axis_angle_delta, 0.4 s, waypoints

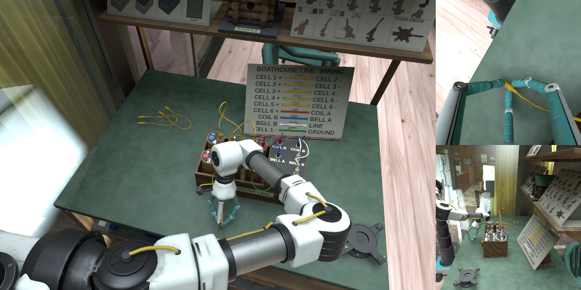R 342 -292 15, -34 1 -94, 94 -3 -34, 13, tips 0 -14 199, 11 7 200, -9 6 200. Base. Camera -65 -389 992, 60 14 -78, 19 -98 -3

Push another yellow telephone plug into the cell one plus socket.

position: -0.9 0.0 2.0; rotation: 0.21 -0.91 0.35 26.2; gripper: 0.0; thumb: 0.0 0.6 -0.2; index: -0.9 -0.6 -0.4; middle: 1.1 -0.7 -0.5
base: 0.0 0.0 0.0
